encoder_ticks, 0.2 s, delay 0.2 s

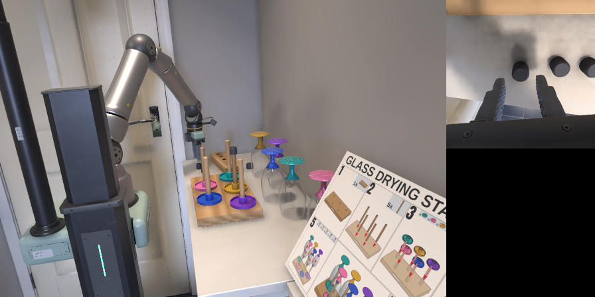R joints 36 34 -2 104 2 42 37, 446 -312 59, 0 0 -100, -97 -24 0, 36. Torso joints 481. Base. Camera -923 -211 489, 95 -15 -28, -18 -98 -8
2453,2434,2020,3234,2071,2523,2472,36,481,0,0,2048

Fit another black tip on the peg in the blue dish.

2454,2439,2020,3236,2072,2515,2470,36,481,0,0,2048
